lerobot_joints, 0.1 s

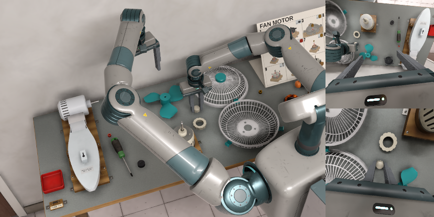R joints 98 7 -115 77 -76 69 -102, 661 12 19, 0 0 -100, 21 98 0, 28. L joints 122 29 -109 71 -63 97 -141, 689 232 335, 0 0 -100, 0 100 0, 128. Torso joints 629. Base. Camera -420 647 1502, 60 -26 -76, -48 -87 -8
{"right_j1.pos": 98.3, "right_j2.pos": 7.3, "right_j3.pos": -114.5, "right_j4.pos": 77.2, "right_j5.pos": -76.1, "right_j6.pos": 69.4, "right_j7.pos": -102.4, "right_grip.pos": 22, "left_j1.pos": 122.2, "left_j2.pos": 28.7, "left_j3.pos": -109.2, "left_j4.pos": 71.0, "left_j5.pos": -63.0, "left_j6.pos": 96.6, "left_j7.pos": -140.8, "left_grip.pos": 100, "t1.pos": 629.0, "forward.pos": 0.0, "left.pos": 0.0, "turn_left.pos": 0.0}

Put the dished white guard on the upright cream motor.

{"right_j1.pos": 98.1, "right_j2.pos": 7.1, "right_j3.pos": -114.6, "right_j4.pos": 76.9, "right_j5.pos": -76.1, "right_j6.pos": 69.4, "right_j7.pos": -102.5, "right_grip.pos": 39, "left_j1.pos": 122.2, "left_j2.pos": 28.7, "left_j3.pos": -109.2, "left_j4.pos": 71.0, "left_j5.pos": -62.9, "left_j6.pos": 96.6, "left_j7.pos": -140.9, "left_grip.pos": 100, "t1.pos": 629.0, "forward.pos": 0.1, "left.pos": 0.2, "turn_left.pos": 0.0}
